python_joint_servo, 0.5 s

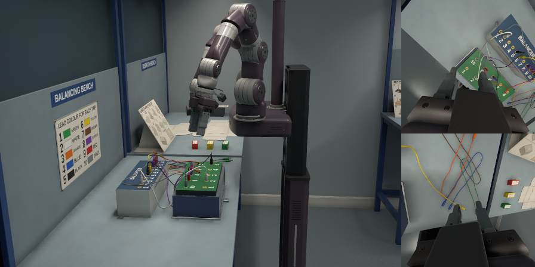R joints -43 1 55 96 -34 44 52, 319 -66 233, 14 -40 -91, 29 -86 42, 34. L joints 58 -11 31 118 13 29 -34, 246 445 339, 22 14 -97, 58 -82 1, 50. Torso joints 867. Base. Camera 59 1917 696, 11 -96 -24, -99 -11 -2
right.servo_j([-0.744, 0.014, 0.963, 1.678, -0.593, 0.761, 0.912])
right.gripper.move(0.034)
left.servo_j([1.019, -0.196, 0.548, 2.056, 0.229, 0.511, -0.589])
left.gripper.move(0.050)
torso.move(0.867)
base.move(0.000, 0.000, 0.000)

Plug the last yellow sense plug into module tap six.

right.servo_j([-0.339, 0.359, 0.975, 1.657, -0.153, 0.780, 0.343])
right.gripper.move(0.050)
left.servo_j([1.018, -0.198, 0.547, 2.058, 0.227, 0.510, -0.586])
